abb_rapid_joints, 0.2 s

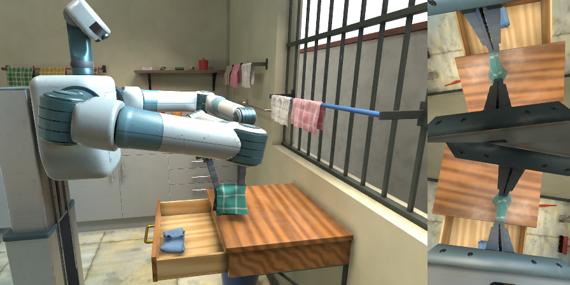R joints 79 5 -90 116 64 -99 110, 477 83 972, 28 0 -96, -1 -100 0, 3. L joints 87 26 -94 102 88 -86 -104, 577 82 973, -3 0 -100, 0 100 0, 2. Torso joints 773. Base. Camera 307 -906 1372, 16 96 -23, 99 -16 -1
T_ROB_R: MoveAbsJ [79.2,4.7,-90.4,116.2,64.4,-99.3,109.9], vmax, fine, tool0;
T_ROB_R: g_MoveTo 3.0;
T_ROB_L: MoveAbsJ [87.1,26.1,-94.4,102.1,87.9,-85.5,-104.1], vmax, fine, tool0;
T_ROB_L: g_MoveTo 1.8;
Set_torso [772.9];
Set_base [0.0,0.0,0.0];

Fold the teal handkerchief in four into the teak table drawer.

T_ROB_R: MoveAbsJ [81.3,-1.9,-94.9,120.5,64.8,-100.3,121.7], vmax, fine, tool0;
T_ROB_R: g_MoveTo 5.8;
T_ROB_L: MoveAbsJ [86.9,31.7,-95.4,115.7,84.3,-84.9,-95.7], vmax, fine, tool0;
T_ROB_L: g_MoveTo 0.0;
Set_base [0.1,0.0,0.0];
